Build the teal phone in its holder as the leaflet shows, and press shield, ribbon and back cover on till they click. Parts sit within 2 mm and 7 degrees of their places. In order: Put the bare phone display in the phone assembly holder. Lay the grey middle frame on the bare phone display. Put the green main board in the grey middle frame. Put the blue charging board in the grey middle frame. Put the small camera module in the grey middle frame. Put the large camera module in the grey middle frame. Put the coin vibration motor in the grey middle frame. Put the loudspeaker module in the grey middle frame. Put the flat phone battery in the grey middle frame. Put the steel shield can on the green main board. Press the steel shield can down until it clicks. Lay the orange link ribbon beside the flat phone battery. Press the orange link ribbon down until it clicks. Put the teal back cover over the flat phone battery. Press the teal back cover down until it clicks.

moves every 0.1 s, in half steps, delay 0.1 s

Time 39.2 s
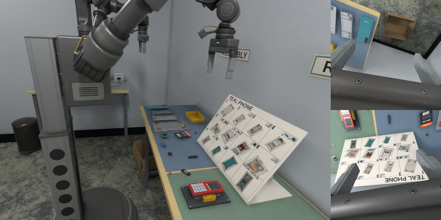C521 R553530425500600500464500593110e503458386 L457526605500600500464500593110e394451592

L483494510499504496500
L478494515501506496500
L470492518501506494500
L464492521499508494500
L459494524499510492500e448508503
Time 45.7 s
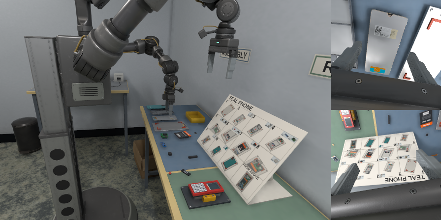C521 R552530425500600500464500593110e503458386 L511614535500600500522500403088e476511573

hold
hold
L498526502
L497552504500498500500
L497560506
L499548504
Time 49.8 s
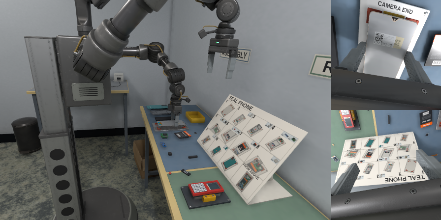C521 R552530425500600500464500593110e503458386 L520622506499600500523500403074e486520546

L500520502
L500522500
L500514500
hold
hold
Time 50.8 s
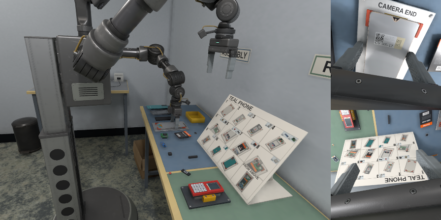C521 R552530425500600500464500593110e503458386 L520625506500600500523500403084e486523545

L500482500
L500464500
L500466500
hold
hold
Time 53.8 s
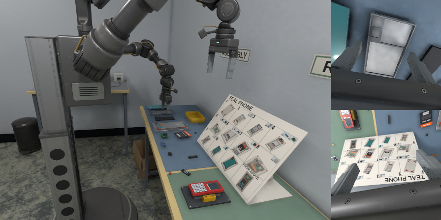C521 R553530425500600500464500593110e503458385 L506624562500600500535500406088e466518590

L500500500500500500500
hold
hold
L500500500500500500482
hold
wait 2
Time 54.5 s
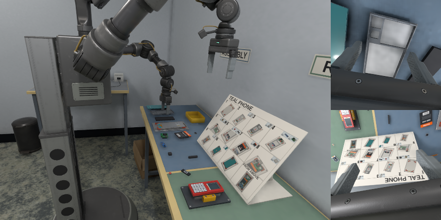C521 R552530425500600500464500593110e503458385 L506624562500600500535500406079e466518590

hold
hold
L500500500500500500496
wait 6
L502478498
L503456490e499466496
L509448462500502500500e513456476
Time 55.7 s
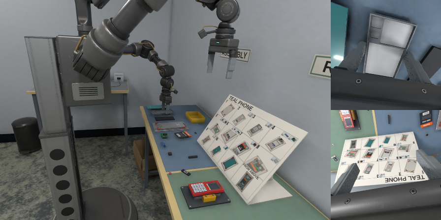C521 R553530425500600500464500593110e503458385 L507622561500600500535500406074e466515590

L515454429500504500500e528468456
L525472402500506500500e544486434
L530488387500508500500
L532498379500510500500
L532500379500510500500
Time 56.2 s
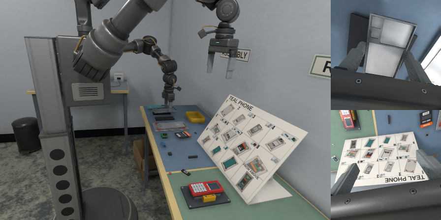C521 R552530424500600500464500593110e503458386 L512614540500600500530500405074e476511574

L531500381500510500500
L527502385500508500500
L525510398500506500500
L521518415
L515528446
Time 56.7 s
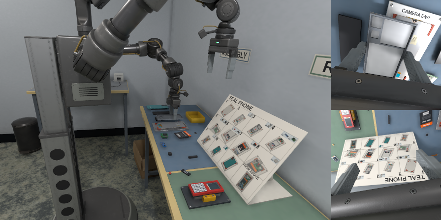C521 R552530424500600500464500593110e503458386 L519615512500600500524501403074e485516550

L507534475
L503524494
hold
L500500500
hold
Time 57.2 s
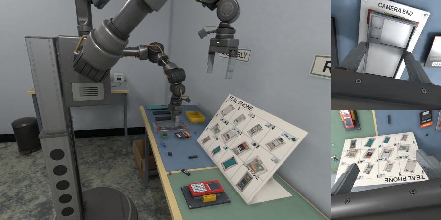C521 R552530425500600500464500593110e503458386 L521621506500600500524500403074e486520546

hold
L494502501
L490504499
L490506499
L496506499
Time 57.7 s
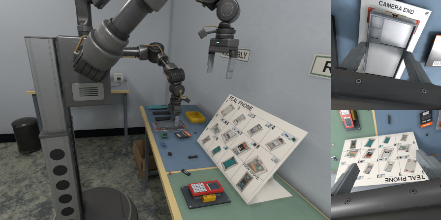C521 R552530425500600500464500593110e503458386 L519622506500600500524500403074e486521547

L498510500
L500510500
L498508500500502500505
Le501498496
hold
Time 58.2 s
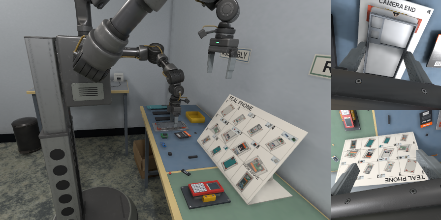C521 R552530424500600500464500593110e503458385 L519622506501600500524500403074e486521546

hold
hold
hold
hold
L498504500
L498500500
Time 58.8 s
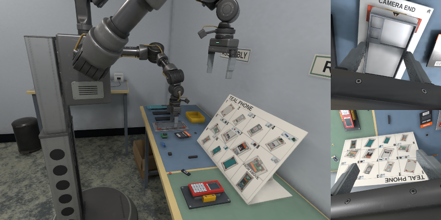C521 R552530424500600500464500593110e503457385 L519622506501600500523500403074e486520546

L498504500
L498508500
hold
hold
hold
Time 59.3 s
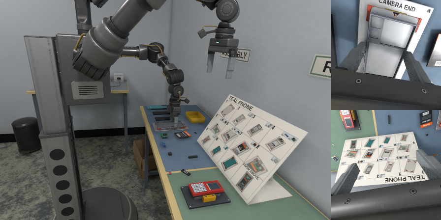C521 R552530424500600500464500593110e503457385 L519622506501600500523500403074e486520546

L498504500
L498500500
L498504500
L500508500
hold
hold
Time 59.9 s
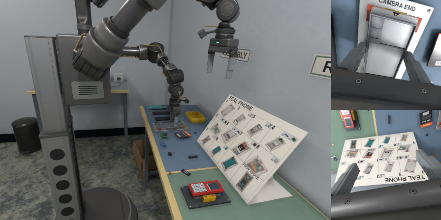C521 R552530424500600500464500593110e503457385 L519623506501600500523500403074e486520546

hold
L500504500
L500500500
L500504500
L500508500
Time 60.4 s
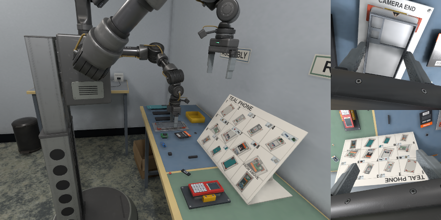C521 R552530425500600500464500593110e503457385 L519623506500600500523500403074e486520546

hold
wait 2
L500504500
L500500500
L500504500
L500508500
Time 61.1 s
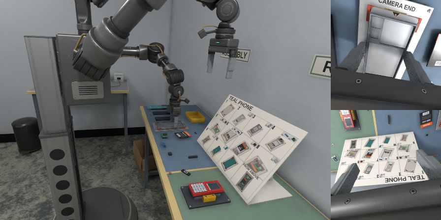C521 R552530425500600500464500593110e503457385 L519623506500600500523500403074e486520546

hold
hold
hold
L498508500500500500510
hold
hold
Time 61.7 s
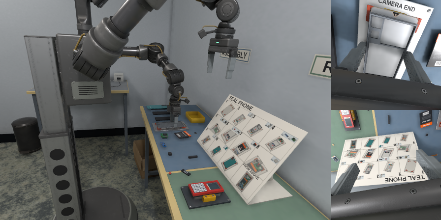C521 R552530425500600500464500593110e503457385 L519623506501600500523500403078e486521546

hold
L500496500
L500482500
L500472500
L500478502
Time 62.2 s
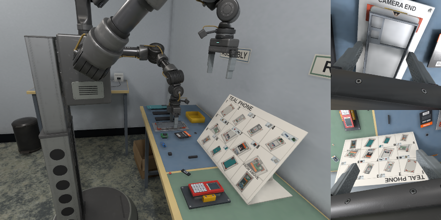C521 R552530425500600500464500593110e503457385 L519621506501600500523500403084e486519546

hold
L500498500
hold
hold
L510500503500500500460
L523500505500500500460
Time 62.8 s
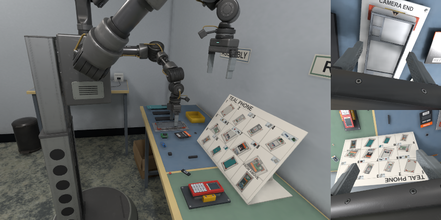C521 R552530425500600500464500593110e503457385 L519620506500600500523500403084e486518546

L536500509500498500460
L542498511500498500460
L550498512500500500460
L552500511500502500460
L552504513500500500469
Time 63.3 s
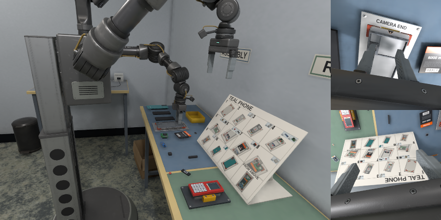C521 R552530425500600500464500593110e503457385 L529619508500600500523500403024e487520540

L546510510e503528463
L535516507e502536469
L523520505e499530476
L510518503
L502514502
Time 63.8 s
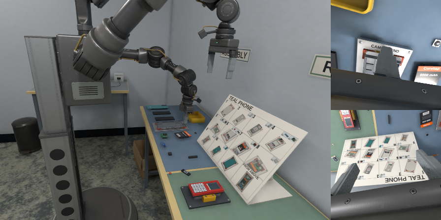C521 R553530425500600500464500593110e503457385 L539623510500600500523500403000e487527533

L494510499
L492504499
L490500499
L490500497
hold
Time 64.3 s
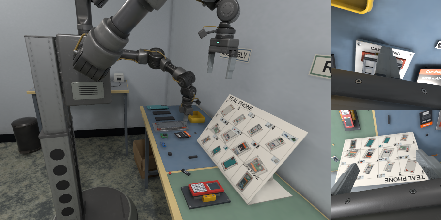C521 R552530425500600500464500593110e503457385 L537624510500600500523500403000e487527535

L496500499
hold
hold
L500488500498500500500
L500480500
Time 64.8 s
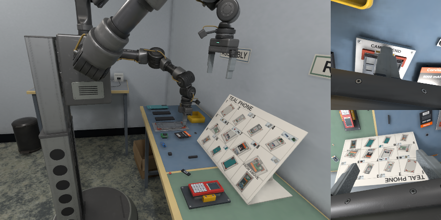C521 R552530425500600500464500593110e503457385 L536624510500600500523500403000e487527536

L496476501
L488482498
L475488495
L467498492
L467504492
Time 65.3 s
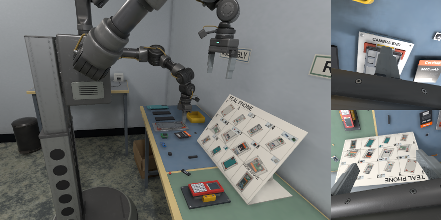C521 R552530424500600500464500593110e503457385 L533620509500600499523499403000e487523541

L475510495
L483514496
L494514497
L502510500
L508504503
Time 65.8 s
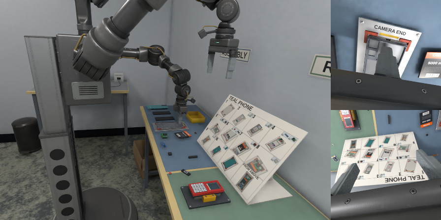C521 R552530425500600500464500593110e503457385 L529623508500600499523499403000e486524542

L513500504
L511498505
L506500501
hold
hold
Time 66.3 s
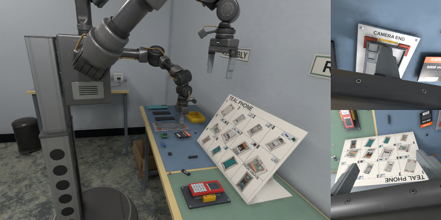C521 R552530425500600500464500593110e503457385 L531623508500600499523499403000e487525541

hold
R486522514500500500460 L496486501500500500540
R471546528500498500460 L492474503500500500540
R457570542498486502460 L488464516500500500540
R450580551499470504460 L483462537500500500540
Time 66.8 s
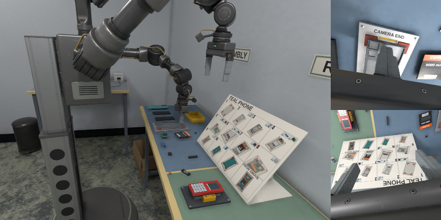C521 R549537428500600500463500593093e506461384 L530620509500600500523500403013e486521544

R450580551497448506460e527522521 L471470570500500500540
R454574546495432507463 L457486601500500500540
R459564540495426507500e531526536 L449496618498498500539
R461560537493424507500e534528540 L446498624
R466556531493424507500e527520549 L445498622500498502500
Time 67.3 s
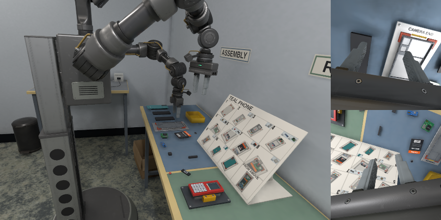C521 R537556440496600494422501562034e514467392 L521615531501600499524499403085e478516570

R469552528491426505500 L447498618
R471550526490426503500 L445498622500498500500
R471546528490426501500e517518554 L445498622500498500500e433486590
R473546528490426501500e521526552 L445500622e432484580
R475546525490424499500 L449498618500498500500
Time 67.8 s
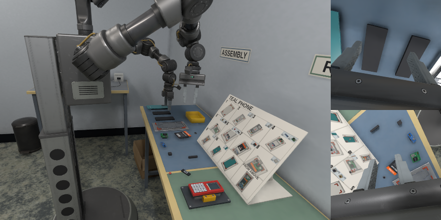C521 R529569447500599483400500500034e519472406 L507614562500600499525499403088e462512594

R477548525492424497500 L454498607
R475548527492424497500 L458498592
R476546529491426495500 L467498573
R476548531491426493500e501518568 L477500553
R476550531493424493500e499522569 L488500530
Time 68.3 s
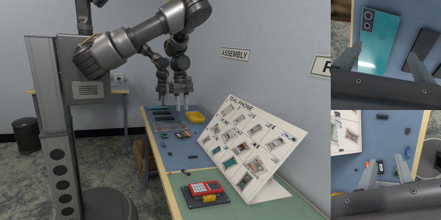C521 R523581454516597480422500437034e521477423 L497614586501600499526499403088e448511607

R474552534495424493500e501528566
R472554536497424492500
R469560540497426490500 L500500498
R462568547497426490500
R457574554499430490500
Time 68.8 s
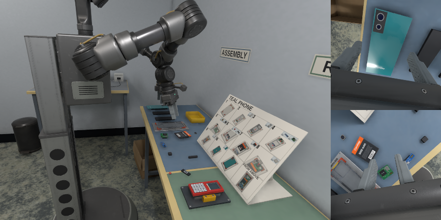C521 R516596464533594492479500402034e521488441 L495614588500600499526499403088e447511607

R456576550501454494500
R461574543502478498500e486574575
R470566530502492500500
R484550516
R493530507500500500500
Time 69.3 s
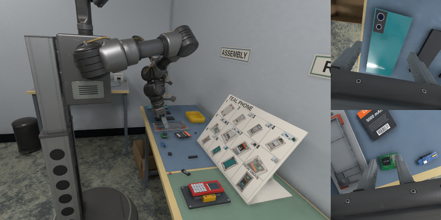C521 R507614475537593503508500400034e519506457 L495614588500600499526499403088e447511607

hold
hold
hold
hold
R500518500e507530495
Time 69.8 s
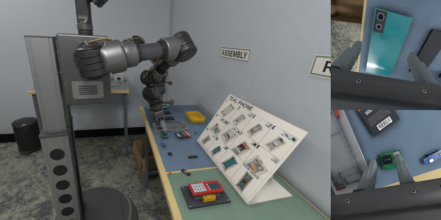C521 R506616475537593503508500400034e519507458 L495614588500600499526499403088e447511607

R500536498500498500500e515556488
R499540496e511556492
R502532498e506540497
R500518500
hold
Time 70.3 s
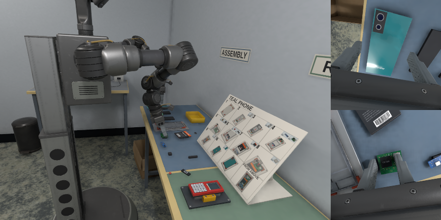C521 R506624475537593503509500400034e521518456 L495614588500600499526499403088e447511607

hold
hold
R500502500502500500483
hold
hold
hold
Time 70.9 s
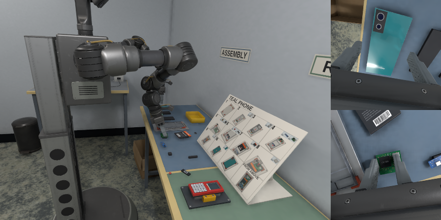C521 R506624475537593503509500400020e521518456 L495614588500600499526499403088e447511607

hold
R500502500500500500500
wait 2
R503478504
R510456513
R530448542500496500500
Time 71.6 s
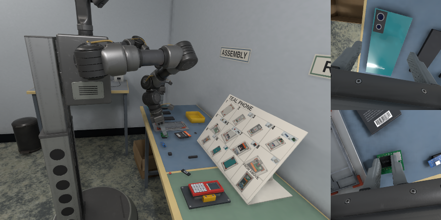C521 R507620476537593503509500400020e521514456 L496614588500600499526499403088e447511607

R550458572500490500500
R567474596500484500500
R575490607500482500500e497494504
R572504603500484500500e490506519
R562510589502488500500
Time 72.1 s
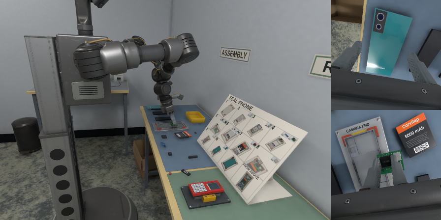C521 R523615499537593507520499402020e521509455 L496614588500600499526499403088e447511608

R542522561
R523530535e498540512
R510524515e501534506
hold
R500502500
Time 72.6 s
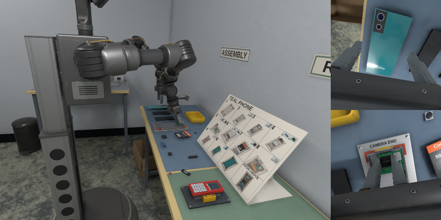C521 R529619508536593509523500403020e520516458 L496614588500600499526499403088e447511607

hold
hold
R500512498
R500522498
R500518498
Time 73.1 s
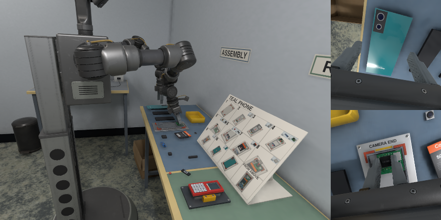C521 R529622508537593509523500403020e520518458 L495614588500600499526499403088e447511607

hold
hold
hold
R500500500500498500506
hold
hold
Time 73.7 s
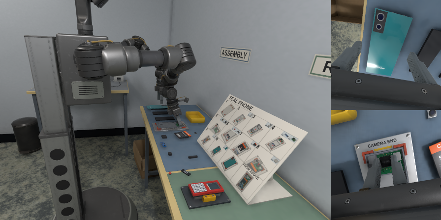C521 R529622508537593509524500403021e520518458 L495614588500600499526499403088e447511607

hold
R498494500
R498484500
R500480500
hold
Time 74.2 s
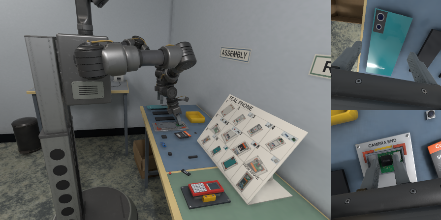C521 R529620508537593509524500403026e520516457 L495614588500600499526499403088e447511607

R500496500
hold
hold
R500502500496502515474
R500506498492502531500
R500508498491500540500
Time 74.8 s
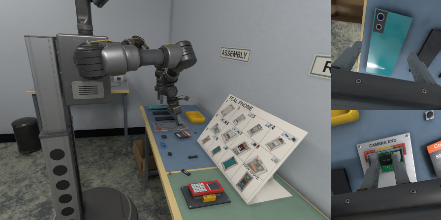C521 R529620508531595507523500403018e521517456 L495614588500600499526499403088e447511607

R498508498491500540500
R498508498493500535500
R500508498493500527500
R502508500496500517500
R502510500
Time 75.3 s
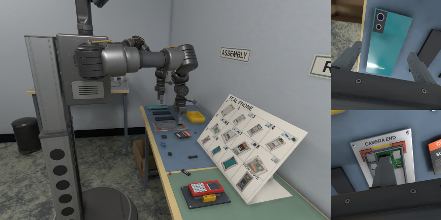C521 R529622507501600501523500403000e522520455 L495614588500600499526499403088e447511608

hold
hold
hold
R500488498
R500478498
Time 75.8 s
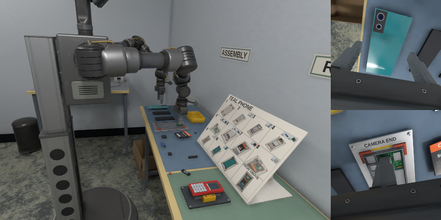C521 R529622507500600500523500403000e522521455 L495614588500600499526499403088e447511608

R500480500
hold
hold
hold
R492482483500500500517
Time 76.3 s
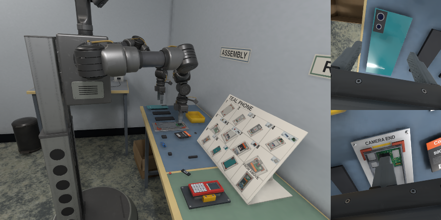C521 R529620507500600500523500403000e522519454 L495614588500600499526499403088e447511607

R481466460
R466468426500498500500e528462434
R452482397500494500500e530466419
R444492380500490500500
R439496377500488500500
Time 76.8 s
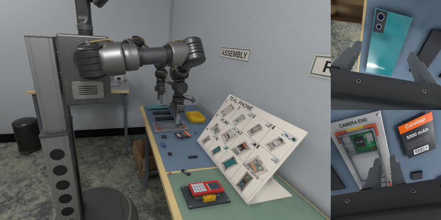C521 R520614488501600501527500404017e529511437 L495614588500600499526499403088e447511607

R437498375498486502500
R439496377498486502500
R444498384498490502500
R450502400500494500500
R464514426e504510457
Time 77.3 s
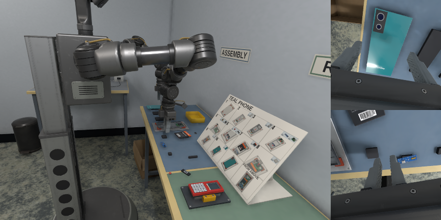C521 R505614458501600501536501407017e533510416 L495614588500600499526499403088e447511607

R478524453
R489518479
hold
hold
hold
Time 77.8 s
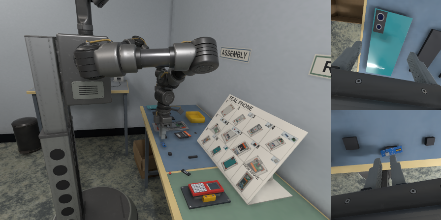C521 R502617452500600500536500407017e533512412 L495614588500600499526499403088e447511608

R499520496498496500500
R499538492498494500500
R497542494
R499532496500498500500
R500518498
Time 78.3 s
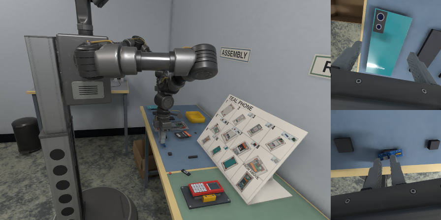C521 R502624451500600499539499408017e533519413 L496614588500600499526499403088e447511608

hold
hold
hold
hold
R500498500500500500491
hold
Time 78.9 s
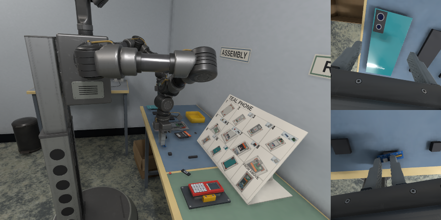C521 R502625451500600499539499408017e533520413 L495614588500600499526499403088e447511607

hold
hold
R500500500500500500497
hold
hold
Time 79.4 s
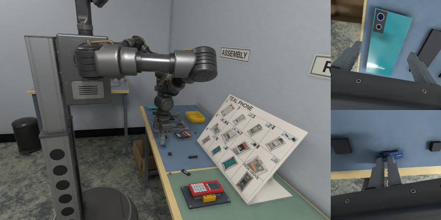C521 R502625451500600499539499408008e533520413 L495614588500600499526499403088e447511607

hold
R499478504
R498456514
R498448547502504500500
R494458579500508500500e488460576
R494476610500512500500e483476601
